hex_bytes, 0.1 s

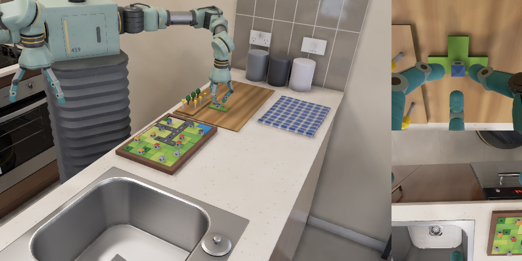R -445 460 999, 0 100 0, 87 0 50, 142, tips 0 -82 147, 71 41 147, -71 41 147. L 127 641 1406, 0 100 0, 100 0 3, 32, tips 0 24 147, 21 -12 147, -21 -12 147. Base. Camera 694, 2 49 87, 100 -5 0

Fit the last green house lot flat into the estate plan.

8008008008008008000008008008008008008008008008007FF803841800800800C67800800800800800800800800800800800800
